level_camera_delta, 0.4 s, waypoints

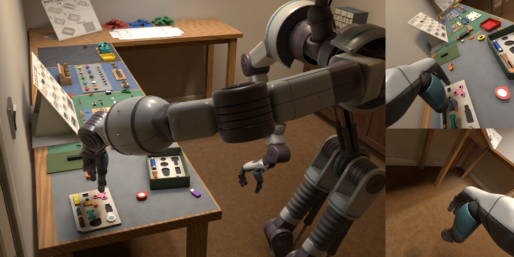R 305 1161 1683, 0 100 1, -71 -1 70, 60, tips 21 18 153, 30 98 155, 6 98 154. L -284 747 1096, 1 100 -5, 53 -5 -85, 30, tips 22 -22 153, 22 -92 155, 9 -54 93. Base. Camera 1676, 1 45 89, 100 -2 0

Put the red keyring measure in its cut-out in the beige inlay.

R500500500500500500501t501500500i500500500m500500500 L591499513503472502495t500497500i500502500m500499500 B500500500
